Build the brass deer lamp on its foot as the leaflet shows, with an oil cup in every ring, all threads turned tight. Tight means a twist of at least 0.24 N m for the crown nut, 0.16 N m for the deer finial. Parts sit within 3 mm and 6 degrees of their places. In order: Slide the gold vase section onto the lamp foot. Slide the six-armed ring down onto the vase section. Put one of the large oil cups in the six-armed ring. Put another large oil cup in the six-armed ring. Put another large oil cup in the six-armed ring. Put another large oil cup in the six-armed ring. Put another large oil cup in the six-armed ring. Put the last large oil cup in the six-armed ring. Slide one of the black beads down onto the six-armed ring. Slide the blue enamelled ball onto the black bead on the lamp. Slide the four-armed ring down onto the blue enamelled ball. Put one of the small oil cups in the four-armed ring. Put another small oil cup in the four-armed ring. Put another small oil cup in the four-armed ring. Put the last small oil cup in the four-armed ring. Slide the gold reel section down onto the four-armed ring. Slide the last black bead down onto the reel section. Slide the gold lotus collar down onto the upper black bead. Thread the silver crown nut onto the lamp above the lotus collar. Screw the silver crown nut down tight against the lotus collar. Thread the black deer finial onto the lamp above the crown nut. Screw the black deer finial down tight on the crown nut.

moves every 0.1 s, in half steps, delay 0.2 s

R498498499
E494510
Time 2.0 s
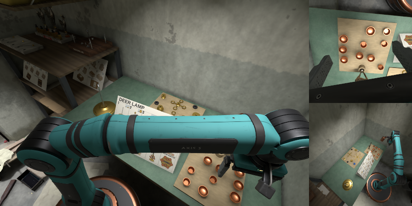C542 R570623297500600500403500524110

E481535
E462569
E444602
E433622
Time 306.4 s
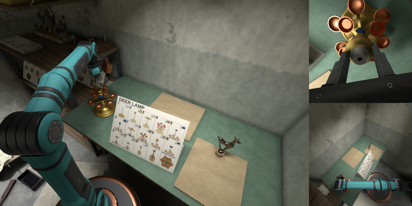C542 R411647452500600500429500570042

R501498497500364500500
R501498497502364499500
R502498498502364500500
R500498498500364500500
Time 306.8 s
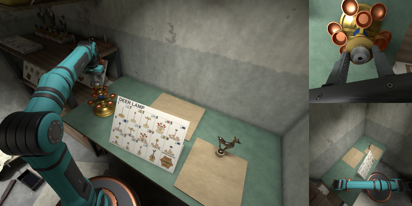C542 R411647452500600500400500495042

R501498498500364500500
R501498498500364500500
R503498497500364500500
R500496497500364500500
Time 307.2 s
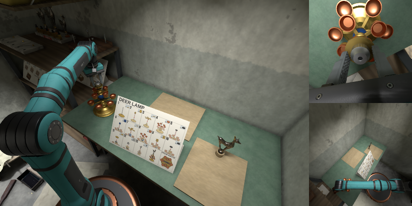C542 R411647452500600500437500423042

R501498497500364500500
R499498498500364500500
R502498498500364500500
R500498498498364500500
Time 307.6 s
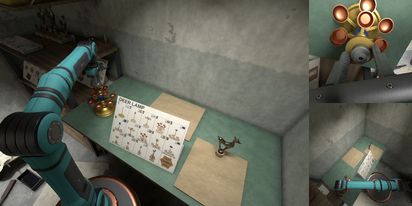C542 R411647452500600500504500400042

R501498498498364499500
R499498497500364500500
R500496497500372500500
R501496497500410500500
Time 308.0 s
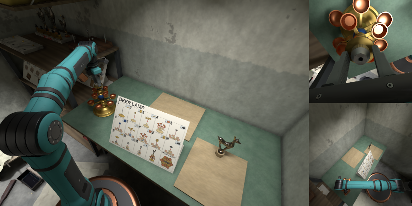C542 R411647452500600500583500444042

R501498497500454500500
hold
R502498498500498500479
hold
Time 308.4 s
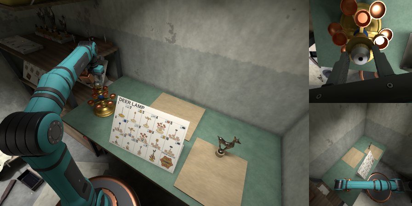C542 R411647452500600500598500481042

hold
hold
R500498498500508500500
R500498498500548500500
R500498498500592500500
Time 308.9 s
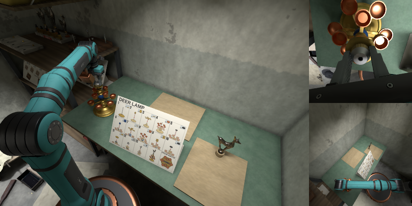C542 R411647452500600500598500481032

R499498498500624500500
R502498499500634500500
R502498499500636500500
R501498499500636500500
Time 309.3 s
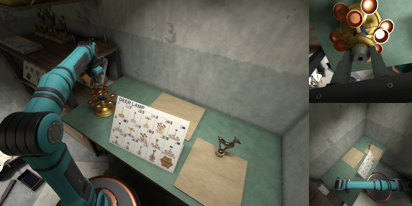C542 R411647452500600500574500433032

R501498498500636500500
R501498498500636500500
R500498498500636500500
R502498498500636500500
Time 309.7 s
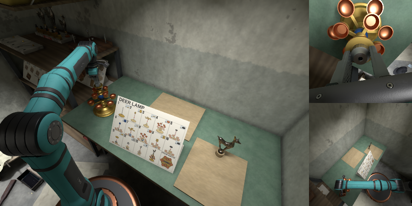C542 R411647452500600500511500401032

R501498497500636500500
R501498497500636500500
R500498497500636500500
R500498497500636500500
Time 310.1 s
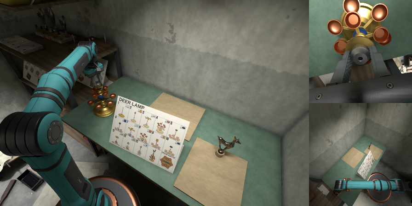C542 R411647452500600500427500432032

R501498498500636500500
R500498498500636500500
R500498498500636502500
R500498498500636502500
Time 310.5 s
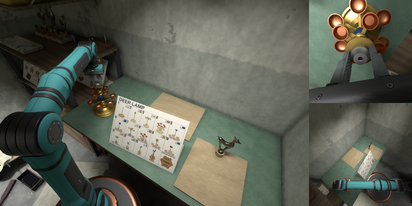C542 R411647452500600500400500508032

R501498497501636502500
R501498497500636500500
R500498497500636500500
R499498497500636500500
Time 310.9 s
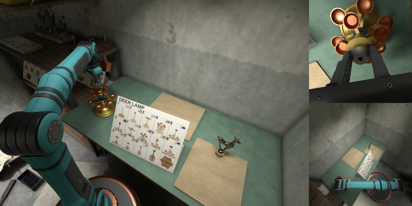C542 R411647452500600500438500579032

R499498497500636500500
R500498498500636500500
R500498498500636500500
R499498498500636500500
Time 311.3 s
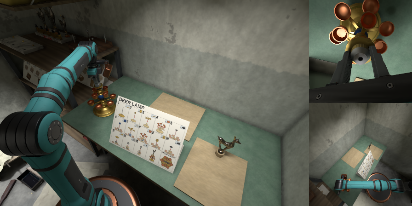C542 R411647452500600500517500599032

R499498498500636500500
R499498498500630500500
R501498498500592500500
hold
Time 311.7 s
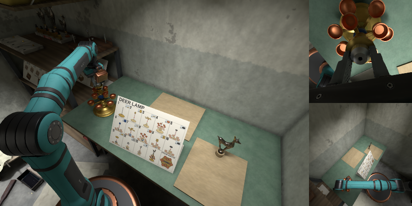C542 R411647452500600500584500555032

hold
hold
hold
R501498498500500500510
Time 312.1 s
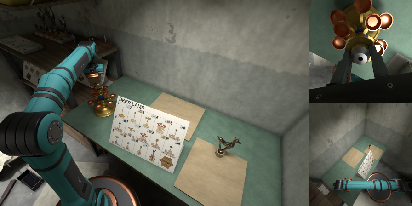C542 R411647452500600500596500527032

hold
hold
hold
R501496498500478500500
R499496498500436500500
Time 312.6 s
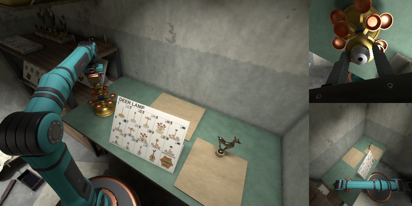C542 R411647452500600500596500527042

R499496497500398500500
R499498497500380500500
R501498498502376501500
R501498499501376501500
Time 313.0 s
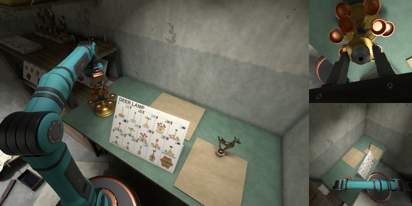C542 R411647452500600500578500562042

R500498497502374499500
R501498497502374499500
R500498498502374500500
R502498498500376500500
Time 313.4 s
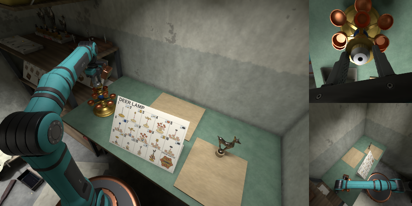C542 R411647452500600500504500600042

R500498498500376500500
R501496496500376500500
R499496497500374500500
R500496497502374501500
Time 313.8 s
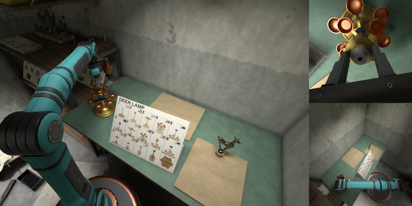C542 R411647452500600500434500575042

R500498497501374502500
R501498497501376502500
R501498498502398499500
R502498498502438500500
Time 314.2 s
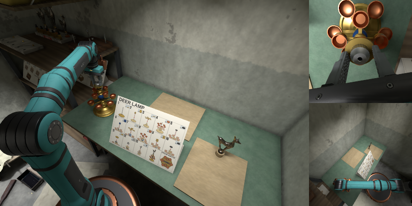C542 R411647452500600500400500508042

hold
R500498498500496500500
R500498498500500500478
hold
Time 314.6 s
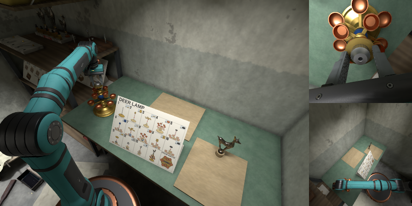C542 R411647452500600500402500481042

hold
hold
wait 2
R500498498500538500500
R500498498500576500500
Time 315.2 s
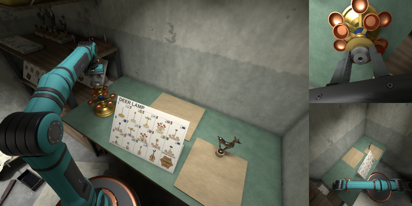C542 R411647452500600500402500481032

R500498498500606500500
R500498498500610500500
R500498498500610500500
R499498498500610500500
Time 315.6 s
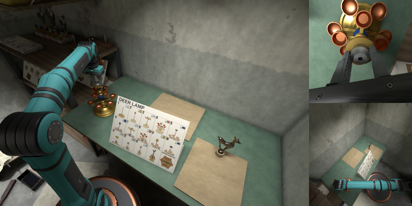C542 R411647452500600500406500533032

R501498497500612500500
R500498497500612500500
R500498497500612500500
R499498497500608500500
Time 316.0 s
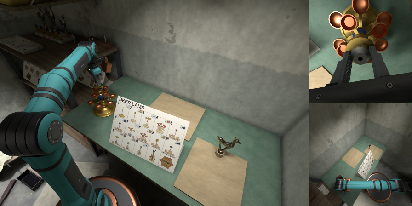C542 R411647452500600500447500585032

R499498497500600500500
R500498498500588500500
R500498498500574500500
R500498498500560500500
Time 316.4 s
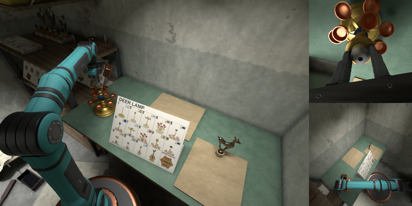C542 R411647452500600500500500600032

R500498498500548500500
R499498498501536502500
R501496497501522502500
hold
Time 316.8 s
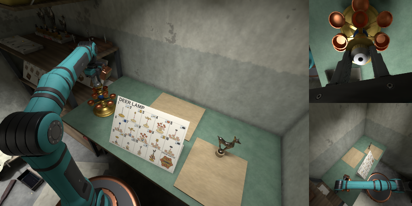C542 R411647452500600500537500593032

hold
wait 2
R501496497500512500500
R501496497500522500500
R501496497500532500500
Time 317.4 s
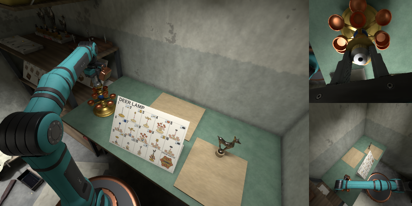C542 R411647452500600500540500591032

R501496497500532500500
hold
R499496498500512500500
hold
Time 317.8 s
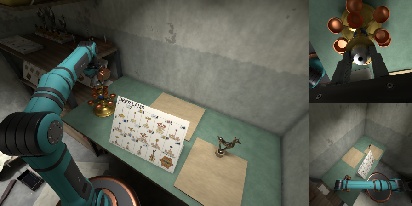C542 R411647452500600500553500585032

hold
hold
R501496497500502500511
hold
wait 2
